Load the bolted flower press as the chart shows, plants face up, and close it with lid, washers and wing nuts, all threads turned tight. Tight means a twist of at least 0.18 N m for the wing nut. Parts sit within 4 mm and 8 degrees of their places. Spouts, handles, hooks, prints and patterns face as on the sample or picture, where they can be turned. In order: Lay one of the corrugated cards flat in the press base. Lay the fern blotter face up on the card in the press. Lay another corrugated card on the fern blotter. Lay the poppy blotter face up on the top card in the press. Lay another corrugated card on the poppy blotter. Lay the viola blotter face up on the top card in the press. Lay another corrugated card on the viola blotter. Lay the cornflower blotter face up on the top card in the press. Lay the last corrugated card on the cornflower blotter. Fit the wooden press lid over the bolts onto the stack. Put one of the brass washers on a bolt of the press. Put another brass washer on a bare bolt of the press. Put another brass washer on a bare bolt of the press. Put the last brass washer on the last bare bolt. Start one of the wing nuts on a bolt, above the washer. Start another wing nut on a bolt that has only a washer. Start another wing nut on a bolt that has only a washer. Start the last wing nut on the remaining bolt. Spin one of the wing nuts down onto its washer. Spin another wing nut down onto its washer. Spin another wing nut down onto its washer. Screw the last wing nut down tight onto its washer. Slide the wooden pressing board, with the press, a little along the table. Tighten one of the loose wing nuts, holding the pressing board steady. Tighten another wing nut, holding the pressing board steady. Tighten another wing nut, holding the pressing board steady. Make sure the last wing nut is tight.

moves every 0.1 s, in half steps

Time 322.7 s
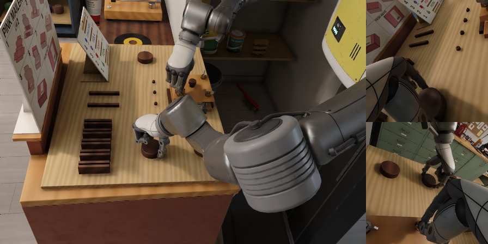C543 R518659457500600500451500413000t518543632i518558633m507548569r489545561e576610552 L499674408501600500577500437037t512489634i518420635m507451567r489454560e542578319

R504504499500576500500t499498501i499503501m500501500 Lt500470495
R504506499500576500500t499498501i499502501r500501501 Lt500470495
R503506497500576500500t499500501i499500501m500500502r500500502 Lt500470495
R504506499501576502500t499501500m500499502 Lt500470495
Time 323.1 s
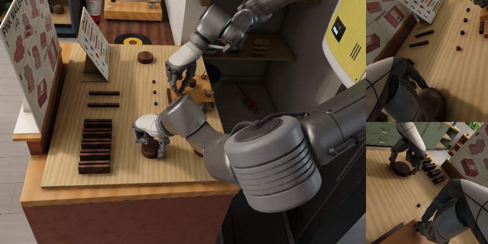C543 R518658457500600499413500451000t517542633i518560634m507548570r489546562e586627543 L499674408500600500578500437037t512489634i518420635m507451567r489454560e542578319

R506506498503576500500t500502499i500497499 Lt500470495
R506506498502576499500t500502499m500500499r500500499 Lt500470495
R506506498500564500500t499499500i499499499m500501499 Lt500470495
R506506498501542502500t499499501i499501500 Lt500469495i502526492
